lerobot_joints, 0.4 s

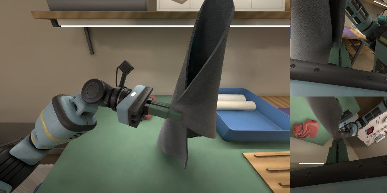R joints 151 24 -51 66 118 -116 -169, 472 -124 482, 0 53 -85, -85 45 28, 3. L joints 96 23 -50 107 127 -52 -44, 419 -70 266, -35 -94 -4, -94 35 1, 3. Torso joints 312. Base. Head 0 33. Camera 233 0 432, 84 0 -54, 0 -100 0
{"right_j1.pos": 150.6, "right_j2.pos": 23.5, "right_j3.pos": -50.9, "right_j4.pos": 65.6, "right_j5.pos": 118.4, "right_j6.pos": -115.6, "right_j7.pos": -168.9, "right_grip.pos": 2, "left_j1.pos": 95.8, "left_j2.pos": 22.9, "left_j3.pos": -49.8, "left_j4.pos": 106.6, "left_j5.pos": 127.2, "left_j6.pos": -52.3, "left_j7.pos": -44.4, "left_grip.pos": 3, "t1.pos": 311.5, "forward.pos": 0.0, "left.pos": 0.0, "turn_left.pos": 0.0, "pan.pos": 0.0, "tilt.pos": 33.0}

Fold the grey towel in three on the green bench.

{"right_j1.pos": 150.6, "right_j2.pos": 23.6, "right_j3.pos": -51.0, "right_j4.pos": 65.7, "right_j5.pos": 118.4, "right_j6.pos": -115.5, "right_j7.pos": -167.8, "right_grip.pos": 0, "left_j1.pos": 96.0, "left_j2.pos": 23.7, "left_j3.pos": -49.8, "left_j4.pos": 107.2, "left_j5.pos": 126.9, "left_j6.pos": -52.1, "left_j7.pos": -43.6, "left_grip.pos": 4, "t1.pos": 311.5, "forward.pos": 0.1, "left.pos": -0.2, "turn_left.pos": 0.0, "pan.pos": 0.0, "tilt.pos": 33.1}
